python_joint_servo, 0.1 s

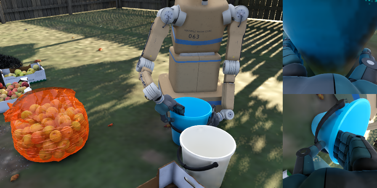R joints 40 30 77 65 -104 -108, 528 -228 225, -29 56 -78, -37 69 63, 20, tips 0 -28 180, 43 18 183, 14 18 183, -14 18 183, -43 18 183. L joints 36 -1 24 114 -69 -64, 456 -79 96, 34 -94 -7, -94 -34 -2, 156, tips 0 116 166, 43 -115 169, 14 -115 169, -14 -115 169, -43 -115 169. Torso joints 25. Camera 1756 -476 984, -90 3 -44, 5 100 -2
right.servo_j([0.696, 0.527, 1.352, 1.128, -1.816, -1.889])
right.gripper.move(0.020)
right.move_thumb(0.000, -0.028, 0.180)
right.move_index(0.043, 0.018, 0.183)
right.move_middle(0.014, 0.018, 0.183)
right.move_ring(-0.014, 0.018, 0.183)
right.move_little(-0.043, 0.018, 0.183)
left.servo_j([0.624, -0.019, 0.417, 1.984, -1.202, -1.110])
left.gripper.move(0.156)
left.move_thumb(0.000, 0.116, 0.166)
left.move_index(0.043, -0.115, 0.169)
left.move_middle(0.014, -0.115, 0.169)
left.move_ring(-0.014, -0.115, 0.169)
left.move_little(-0.043, -0.115, 0.169)
torso.move(0.025)

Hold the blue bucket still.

right.servo_j([0.698, 0.558, 1.398, 1.171, -1.842, -1.845])
right.gripper.move(0.054)
right.move_thumb(0.000, -0.051, 0.179)
right.move_index(0.043, 0.034, 0.183)
right.move_middle(0.014, 0.034, 0.183)
right.move_ring(-0.014, 0.034, 0.183)
right.move_little(-0.043, 0.034, 0.183)
left.move_thumb(0.000, 0.114, 0.167)
left.move_index(0.043, -0.113, 0.170)
left.move_middle(0.014, -0.113, 0.170)
left.move_ring(-0.014, -0.113, 0.170)
left.move_little(-0.043, -0.113, 0.170)
